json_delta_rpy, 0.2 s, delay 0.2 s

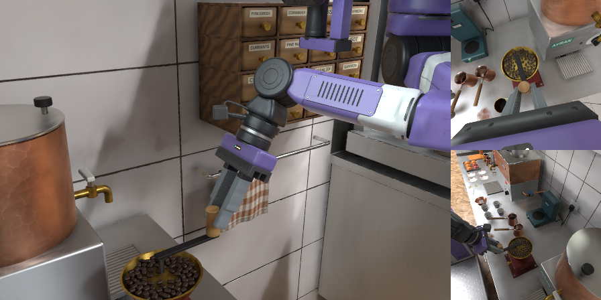R 350 504 261, 4 49 -87, 100 -8 0, 26. Camera -168 859 630, 76 -55 -36, -58 -81 1

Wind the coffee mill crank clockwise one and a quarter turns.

{"arm": {"position": {"x": 0.0, "y": 0.5, "z": -0.2}, "grip": 0.40}}
